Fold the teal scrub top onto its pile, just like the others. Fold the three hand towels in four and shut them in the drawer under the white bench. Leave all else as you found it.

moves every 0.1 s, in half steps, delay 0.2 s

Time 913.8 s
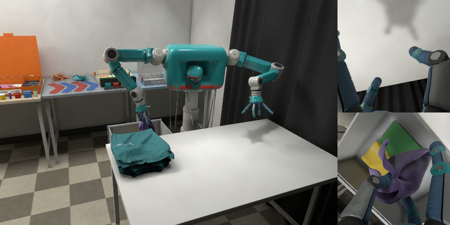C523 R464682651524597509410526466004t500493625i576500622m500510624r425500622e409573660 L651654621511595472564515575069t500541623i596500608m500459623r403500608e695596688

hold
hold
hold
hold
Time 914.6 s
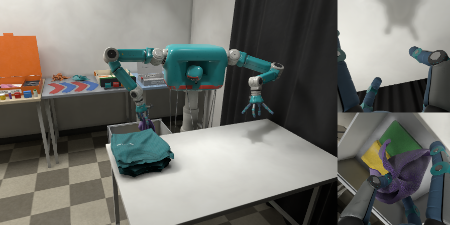C523 R464682651524597509410526466004t500493625i576500622m500510624r425500622e409573660 L651654621511595472564515575069t500541623i596500608m500459623r403500608e695596688

R500474500e493488518 L500474500e499486503
R501460502e491476526 L499458503e497472503
R500448504e492464523 L499448503e499462503
R500448500e495462518 L499448503e499462503
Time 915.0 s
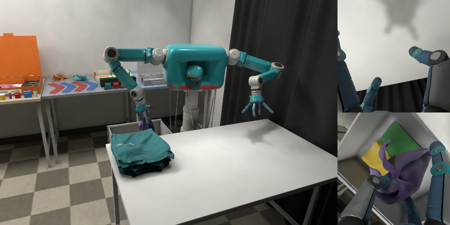C523 R464678651524597509410526466004t500493625i576500622m500510624r425500622e408570663 L651650621511595472564515575069t500541623i596500608m500459623r403500608e695593689

R500450500e496462515 L500450500e499462503
R500452500e497462512 L500452500e499462503
R500456500e497466512 L500456500e499464503
R501466502e497476512 L501464502e497470503
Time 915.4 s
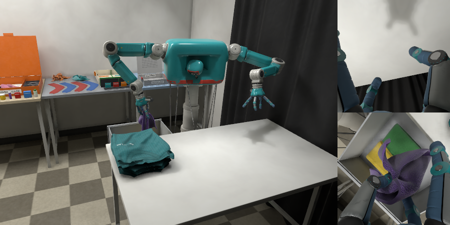C523 R464667651524597509410526466004t500493625i576500622m500510624r425500622e407561666 L651640621511595472564515575069t500541623i596500608m500459623r403500608e695584689

R499480503e497490512 L501480502e497482503
Re497498508
R500498500
hold
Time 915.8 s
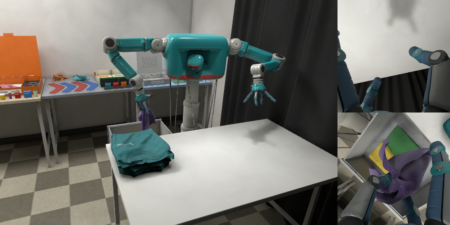C523 R464662651524597509410526466004t500493625i576500622m500510624r425500622e406558668 L651634622511595472564515575069t500541623i596500608m500459623r403500608e694580690

hold
hold
hold
hold
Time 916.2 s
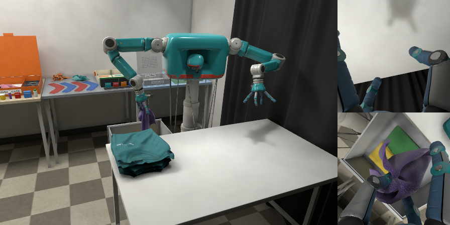C523 R464662651524597509410526465004t500493625i576500622m500510624r425500622e406558668 L651634622511595472564515575069t500541623i596500608m500459623r403500608e694580690

hold
hold
hold
hold
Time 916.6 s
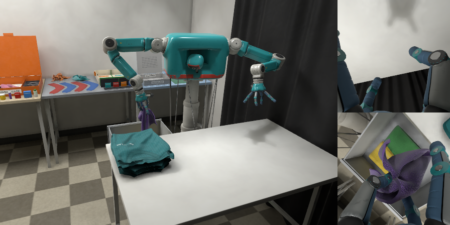C523 R464662651524597509410526465004t500493625i576500622m500510624r425500622e406558668 L651634622511595472564515575069t500541623i596500608m500459623r403500608e694580690

hold
hold
hold
hold
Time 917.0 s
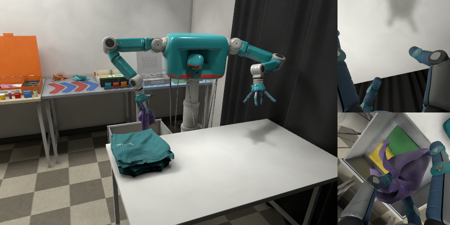C523 R464662651524597509410526465004t500493625i576500622m500510624r425500622e406558668 L651634622511595472564515575069t500541623i596500608m500459623r403500608e694580690

hold
hold
hold
hold
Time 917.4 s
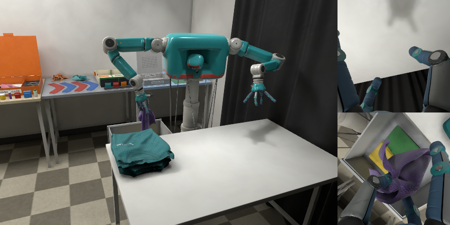C523 R464662651524597509410526465004t500493625i576500622m500510624r425500622e406558668 L651634622511595472564515575069t500541623i596500608m500459623r403500608e694580690

hold
hold
hold
hold
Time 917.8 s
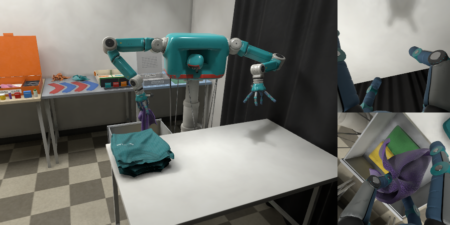C523 R464662651524597509410526465004t500493625i576500622m500510624r425500622e406558668 L651634622511595472564515575069t500541623i596500608m500459623r403500608e694580690

hold
hold
R501492502498496496500 L500498500499498503500t500498500m500501500
R501486502498490494500 L499498498498498505500t500493498i499500501m500510498r501500501
R500480500494484492500 L500498496495496509500t500496500i501500500m500503500
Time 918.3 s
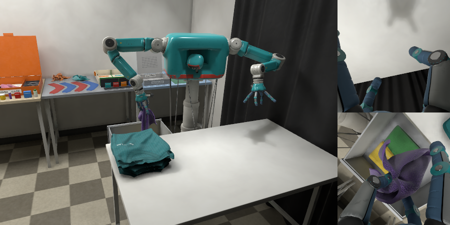C523 R464662651524597509410526465004t500493625i576500622m500510624r425500622e406558668 L651634621511595471564515575069t500541623i596500608m500459623r403500608e694580690

R503476501493478490500 L499496494494496511500t500492499i499500501m500511498
R505472502492472486500 L499498494494494516500t500500501i501500500m500499501
R507470501491470484500 L499500494494494516500
R508468499491468484500 L499500492494494516500r500500499
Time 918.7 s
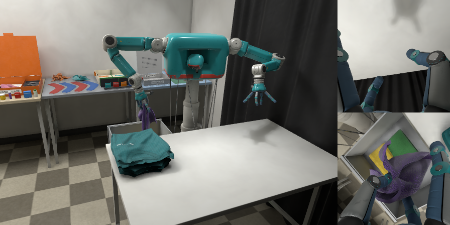C523 R465657651531595510420531449004t500493625i576500622m500510624r425500622e406552669 L650634620504595468559524577053t500534623i595500610m500467622r404500609e695580692

R511468500491466484500 L499500492495494518500t500502500i501500499
R513472499491466484500 L500498491493494518500r499500499
R515474500489466485500 L499500492493494518500r498500498
R515474500489466485500 L497500493492492517500r498500498
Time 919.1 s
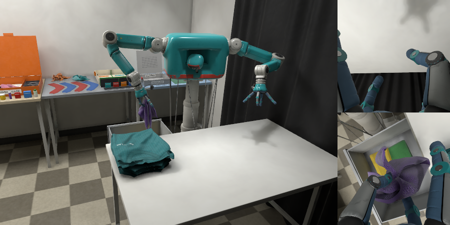C523 R467651651538592512435535432004t500493625i576500622m500510624r425500622e407547670 L650635618495593464553533578059t500536623i596500608m500464623r406500611e696580696

R517476499491466484500 L497500493494492516500m500501500r498500498
R517480499491466484500 L499500492495494518500t500495499i499500501m500507498
R519482498487466486500 L498500490495494518500t500497500m500502500
R523482499485466491500 L497500493496494517500t500495499m500508498
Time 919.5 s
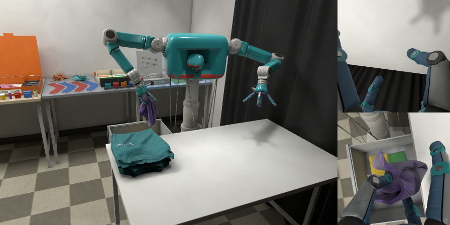C523 R471646651546588516461536415004t500493625i576500622m500510624r425500622e407546670 L649635616484589458543544579058t500536623i596500608m500465623r407500611e696581699

R529484496484468494500 L496500491498496516500t500500501m500499501r498500498
R534486492482468495500 L496502491501496517500t500501500
R537486490481468495500 L497502488501494517500i501500499
R543486488480468494500 L495500489501494517500m500498500r498500498
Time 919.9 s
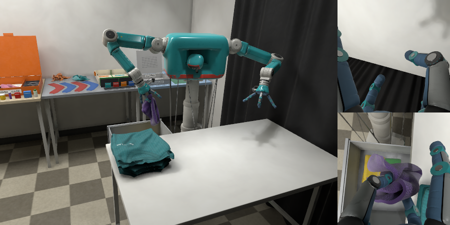C523 R476643650547587518482529406004t500493625i576500622m500510624r425500622e407548668 L648635614475587456535550579051t500533623i596500609m500469623r407500611e696582701

R547486488480468494500 L495502489501496517500
R551488487481466495500 L495502489501496517500r498500498
R552488484481466495500 L495502489500496515500r498500498
R556488482481468495500 L495502489500494515500r498500498
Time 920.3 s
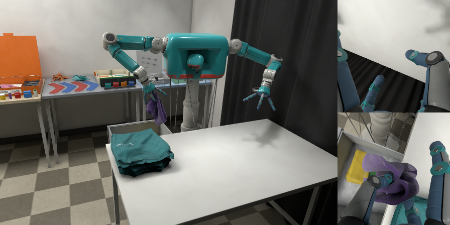C523 R485641647546587516507515401004t500493625i576500622m500510624r425500622e408554664 L647636611466583456526553581055t500534623i597500608m500466623r408500612e695585701

R556490482481468495500 L496500491501494517500
R556490482481468495500 L497500493501496517500
R555488481482468495500 L494502492501496517500
R553488481482468495500 L495502493503494516500r496500497
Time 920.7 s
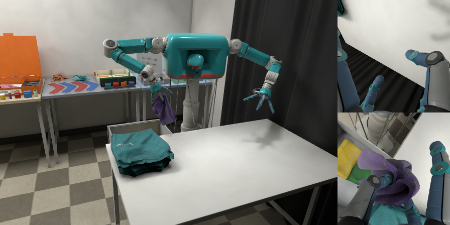C523 R499639643545588515533498406004t500493624i576500622m500510624r425500622e411565655 L646637609457578455515556582055t500534623i597500608m500466623r410500614e694587701

R551488482480468494500 L495500493500494515500
R549488483480468494500 L494498496500496515500
R547486484481468495500 L495498498501496517500t500496500m500504500r495500496
R544486485481468497500 L495500498503496516500m500505500
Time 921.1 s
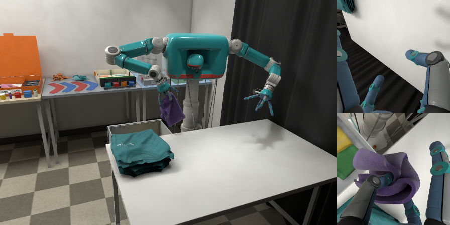C523 R509637639546588513552486416004t500493624i576500622m500510624r425500622e417573646 L645637607450573454506556582055t500534623i597500608m500466623r408500612e692591701

R541486484481468497500 L495500498503498516500t500496500
R539484485481466497500 L496498500503498516500t500497500i499500501m500505499r499500499
R539484485480466498500 L494496502503498516500t500491498i496500504m500513496r501500501
R539482485480468498500 L494496502503498518500t500498499i499500501m500504499r499500499
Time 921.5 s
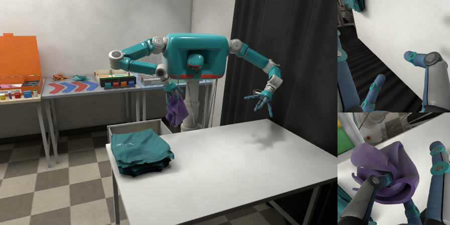C523 R519634635544589512572473436003t500493624i576500622m500510624r425500622e425577637 L643637606442567454496555584046t500530623i597500608m500471623r405500610e691594701

R539482485482468499500 L494498502503498518500t500501501m500497501r498500498
R539482483482468499500 L494498502505498515500i502500498
R537482484481468497500 L493498503505498515500
R537482484481466497500e539490465 L494496502503498518500t500501500i501500499
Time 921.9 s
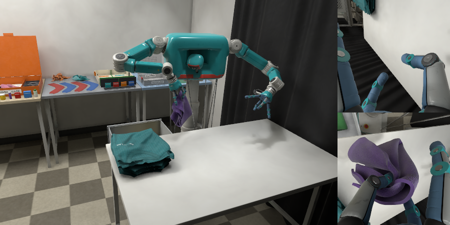C523 R527632631543590511583466456003t500493624i576500622m500510624r425500622e433578629 L642637607435561454489552585040t500528623i595500610m500474622r406500610e689597702

R537482486482466499500 L495496504503498518500r497500497
R537482484480468500500 L493496505503496516500
R537482484480468498500 L493498505503496516500
R535482485481468497500 L493496505503498516500
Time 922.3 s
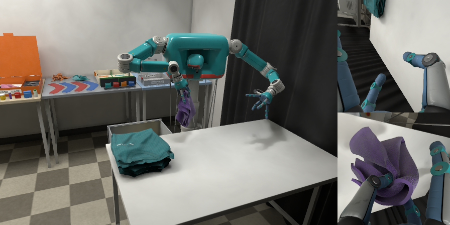C523 R536628627541591509591460486003t500493624i576500622m500509624r425500622e442576622 L641637607428553455480547586045t500529623i596500608m500471623r406500610e687600703

R535482485481466497500 L493496505505498517500
R534482483481468497500 L495498504505498517500
R536482482481468497500 L493498505503498516500
R536482482482466499500 L493496505503498516500
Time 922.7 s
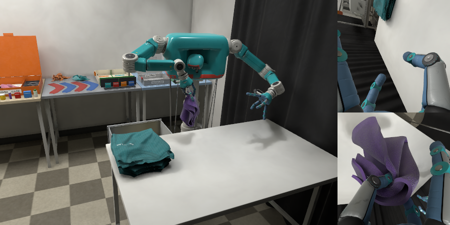C523 R542625624541591506590459511003t500493624i576500622m500509624r425500622e450574617 L639637608423546455474542587045t500529623i596500608m500471623r405500610e685604704

R534484483480466500500 L493496505503498518500
R534484483480468500500 L495496504505500517500
R533484481482468499500 L495496504507502517500
R533484481483466501500 L493494503507502517500
